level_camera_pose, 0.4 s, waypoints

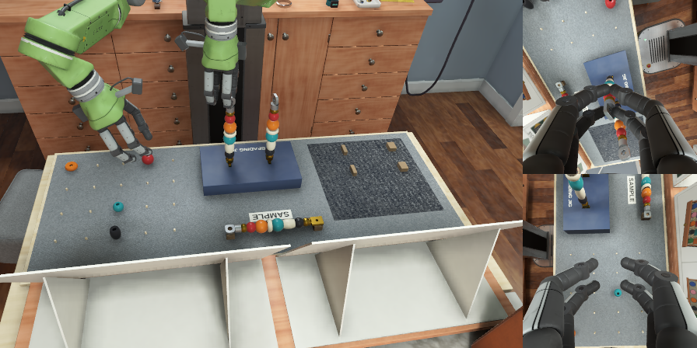R -218 577 637, 42 90 6, 16 0 -99, 30, tips 18 -23 147, 18 23 147, -18 23 146, -18 -23 147. L -54 523 738, 0 100 0, 14 0 99, 0, tips 18 6 146, 18 -7 146, -18 -11 146, -18 10 146. Base. Camera 757, 4 71 70, 100 -6 0
R445644409542590506516500401030t500500500i500500500m500500500r500500500 L487631435500600500514500599000t500500500i500500500m500500500r500500500 B500500500

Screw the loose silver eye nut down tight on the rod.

R445644409542591506516499401030r500499500 L487631436499600500548500588000t500498499i500503498m500504499r500496498 B501499500
